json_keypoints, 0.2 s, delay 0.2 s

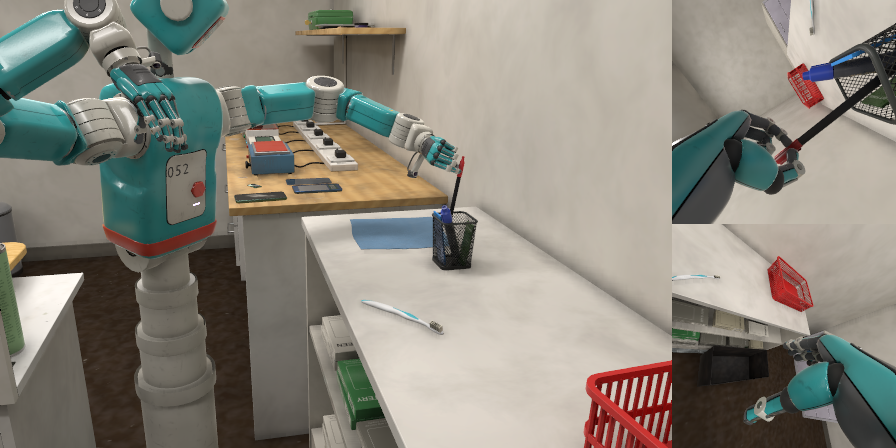R 289 -211 290, 0 0 -100, 100 0 0, 63, tips 10 -8 81, 14 69 82, 3 70 83, -8 70 80, -19 69 68. L 474 310 176, 91 16 -38, -23 97 -13, 1, tips 12 -21 72, 13 -34 73, 4 -29 43, -6 -28 39, -14 -27 35. Camera 847 -656 409, -53 79 -32, 83 56 0
{"right": {"points": [288.8, -211.1, 409.8, 247.1, -210.9, 289.8, 330.5, -211.0, 289.8], "thumb": [9.8, -7.6, 81.3], "index": [13.9, 69.4, 82.1], "middle": [2.6, 69.8, 82.7], "ring": [-8.3, 70.1, 80.3], "little": [-18.6, 68.6, 67.6]}, "left": {"points": [364.9, 290.5, 221.7, 471.9, 320.0, 175.0, 476.6, 300.1, 177.7], "thumb": [12.3, -21.1, 71.7], "index": [13.0, -33.8, 73.0], "middle": [4.1, -29.3, 43.2], "ring": [-6.5, -27.8, 38.5], "little": [-13.9, -26.9, 34.7]}}

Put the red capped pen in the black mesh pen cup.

{"right": {"points": [289.0, -211.1, 409.5, 247.2, -210.9, 289.5, 330.6, -211.0, 289.4]}, "left": {"points": [363.3, 288.2, 173.6, 470.5, 317.4, 127.1, 475.0, 298.1, 129.7], "thumb": [12.4, -25.2, 70.3], "index": [13.5, -29.6, 70.1], "middle": [4.0, -29.3, 43.7], "ring": [-6.6, -27.9, 38.4], "little": [-13.6, -27.0, 34.7]}}
